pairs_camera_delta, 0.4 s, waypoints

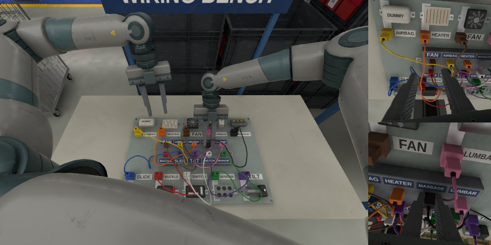R 103 87 642, 0 91 42, 100 0 0, 19. L -98 -44 551, 7 79 61, 98 -18 12, 45. Base. Head 19 57. Camera 645, 0 -54 -84

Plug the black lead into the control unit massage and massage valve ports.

R: position x=+0 y=-1 z=-2 rotation rx=-0.1 ry=+0.0 rz=+0.0 grip=+18 | L: position x=+0 y=+0 z=+0 | base forward=+0 left=+0 turn_left=+0.0
